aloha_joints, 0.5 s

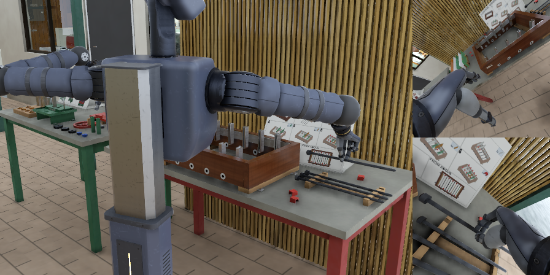R joints 70 50 -86 63 57 -44 44, 684 -433 116, 1 -1 -100, 96 -29 1, 5, tips 15 37 124, 23 57 125, 6 57 125, -10 41 57, -21 41 52. L joints 88 115 -76 131 99 -61 -1, 341 419 333, 0 0 -100, -95 30 0, 96, tips 15 12 123, 21 -106 124, 4 -106 125, -13 -107 122, -28 -104 102. Torso joints 726. Base. Camera -1011 -614 683, 87 40 -28, 41 -91 -1
[1.533, 2.015, -1.328, 2.287, 1.732, -1.073, -0.018, 1.00, 0.015, 0.012, 0.123, 0.021, -0.106, 0.124, 0.004, -0.106, 0.125, -0.013, -0.107, 0.122, -0.028, -0.104, 0.102, 1.230, 0.876, -1.503, 1.105, 0.997, -0.773, 0.773, 0.05, 0.015, 0.037, 0.124, 0.023, 0.057, 0.125, 0.006, 0.057, 0.125, -0.010, 0.041, 0.057, -0.021, 0.041, 0.052, 0.726, 0.000, 0.000, 0.000]

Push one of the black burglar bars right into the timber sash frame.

[1.534, 2.015, -1.327, 2.287, 1.733, -1.074, -0.019, 1.00, 0.015, 0.012, 0.123, 0.021, -0.106, 0.124, 0.004, -0.106, 0.125, -0.013, -0.107, 0.122, -0.028, -0.104, 0.102, 1.294, 1.053, -1.518, 1.599, 0.976, -0.883, 0.789, 0.00, 0.017, 0.051, 0.119, 0.022, 0.050, 0.123, 0.006, 0.050, 0.122, -0.010, 0.043, 0.056, -0.021, 0.041, 0.052, 0.725, 0.000, 0.000, 0.000]
